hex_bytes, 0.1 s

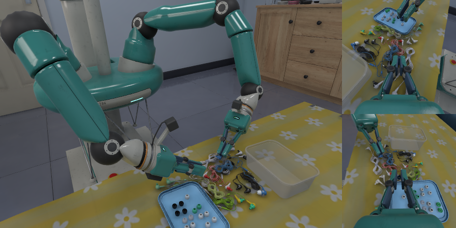R 48 382 424, 84 50 23, 34 -13 -93, 9. L 139 415 531, -52 56 -64, -80 -6 59, 3. Camera 453, -2 46 89, 100 5 0

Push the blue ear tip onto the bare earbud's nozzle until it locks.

8987848047AB86D766EA782080C7E479E818751FFF
